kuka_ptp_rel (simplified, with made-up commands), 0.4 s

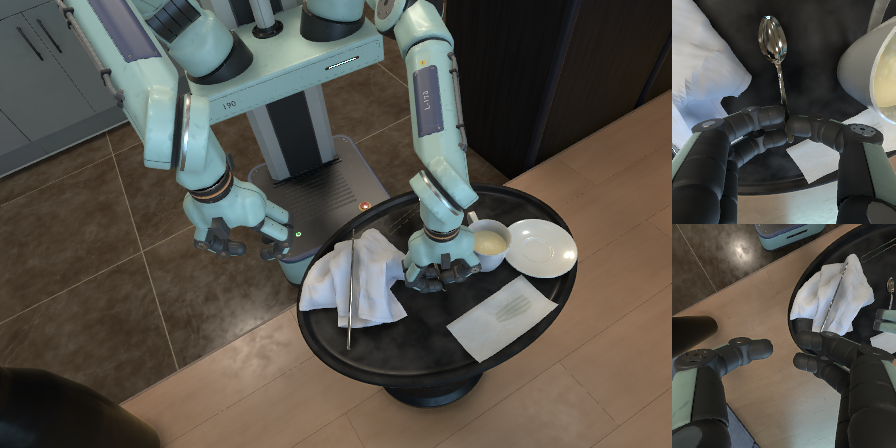R joints -4 48 -2 68 -41 83 -82, 696 -226 925, -8 3 -100, 36 93 0, 25, tips 0 -25 159, 15 23 160, -15 23 160. L joints -4 85 17 34 -63 81 -108, 784 76 716, 0 1 -100, 32 95 1, 0, tips 0 15 159, 15 -8 160, -15 -7 159. Torso joints 479. Camera 1149 -163 1486, -61 11 -78, 37 92 -16

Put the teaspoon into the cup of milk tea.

R: PTP_REL {A1 -0.02, A2 -0.04, A3 0.00, A4 0.05, A5 0.00, A6 -0.02, A7 0.04}
R: GRIP(24.5)
L: PTP_REL {A1 -2.71, A2 -0.22, A3 -5.50, A4 -5.09, A5 -1.93, A6 4.04, A7 13.18}
